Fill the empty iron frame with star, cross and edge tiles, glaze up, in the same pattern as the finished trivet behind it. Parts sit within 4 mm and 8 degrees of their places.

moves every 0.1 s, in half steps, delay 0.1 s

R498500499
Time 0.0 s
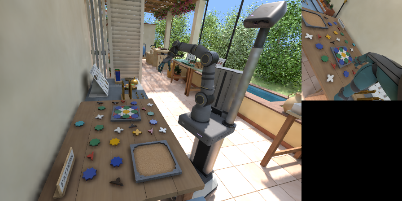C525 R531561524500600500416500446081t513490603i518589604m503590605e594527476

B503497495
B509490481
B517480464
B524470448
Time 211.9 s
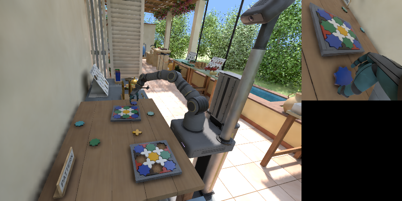C525 R470632522500600500423500437039t513504604i513574606m505536562e545564491

R500516498
hold
hold
hold
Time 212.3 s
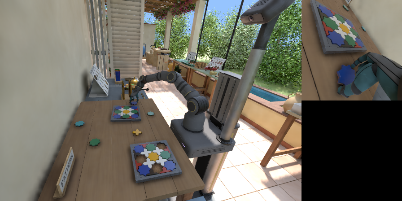C525 R470635521500600500423500437039t513504604i513574606m505536562e545566491

hold
Rt500505500i500496500
hold
Rt500505500i500496500
Rt500504500i500496500
Rt500504500i500495500
Rt500504500
Rt499500500i500499500
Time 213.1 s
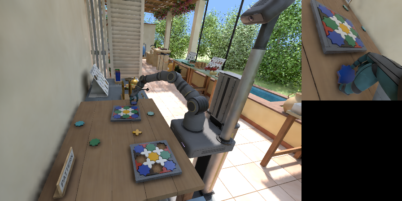C525 R470635521500600500423500437029t513510604i513568606m505536562e545566491

Rt500504500i500496500m500500499
Rt500508499i500492499m500500497
hold
R500492500t501509499i501491499m500500497
R500478500m500500497
R502462488500496500500
R511452470500490500500m500500497
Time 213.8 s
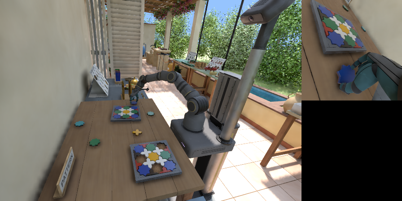C525 R470634522500600500423500437028t513511604i513567605m506537558e545565491

R522454443500480500500
R535462415500472500500
R541474391500464500500t500509499m500500498
R548484375498458500500
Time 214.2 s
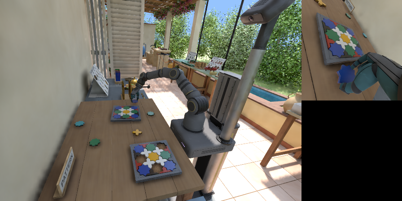C525 R473627514500600501428500430028t513511604i513567605m506537556e548557488

R550492368498454500500
R554496366498454500500m500501498
R554498364500454498500
R554500364500454498500
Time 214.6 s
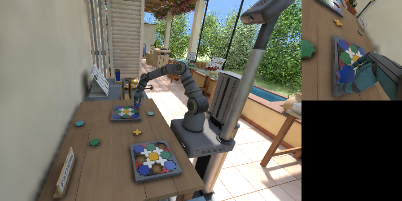C525 R481625494499600500447500415028t513512604i513567605m506537554e554546481

R554500364500452498500
R554500364498452498500
R554500364498452500500
R554500364498454500500e515470454
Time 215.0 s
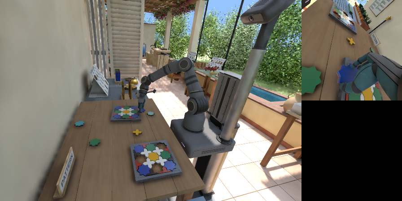C525 R491625472500600501471501404028t513512604i513567605m506538553e558538473

R554500364498454500500
R554500364498454498500
R552500364500454498500
R552500366500454498500
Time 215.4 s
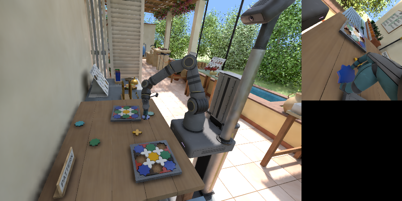C525 R500625449499600500497500400028t513512604i513567605m506538553e560533465

R552498366500454500500
R554498366498454500500
R554500366498454500500
R554500368498454498500
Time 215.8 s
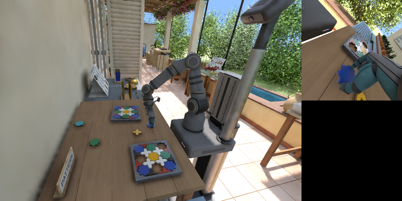C525 R508625427499600501523501403028t513512604i513567605m506538553e561530456

R552502370498454498500
R550508376498456498500
R543512391498462500500
R535514413498470500500
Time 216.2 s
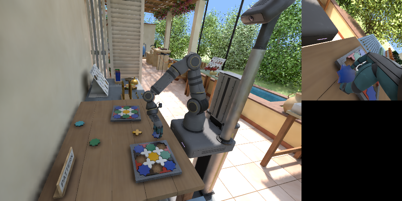C525 R517625405500600501548500412028t513512604i513567605m506538553e558530452

R524512441500480500500
R513506466
hold
hold
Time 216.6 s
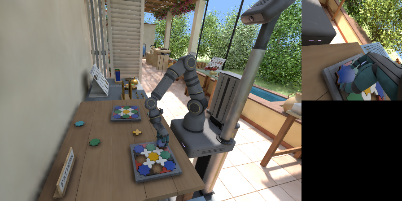C525 R522628393500600501560501420028t513512604i513567605m506538553e552532451

R498500500498500500500
hold
hold
R498502502500502500500
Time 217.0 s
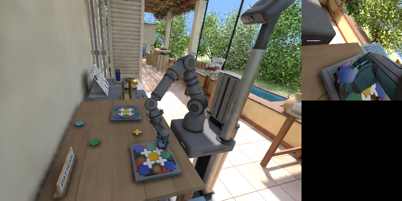C525 R523628392500600500560500420028t513512604i513567605m506538553e551533451

R498504502
R498508502
R498510502
R498512502
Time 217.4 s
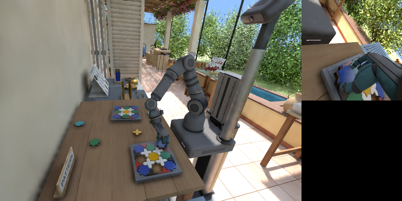C525 R522628393500600500560500420028t513512604i513567605m506538553e551533451

R500510502
hold
R500502500
hold
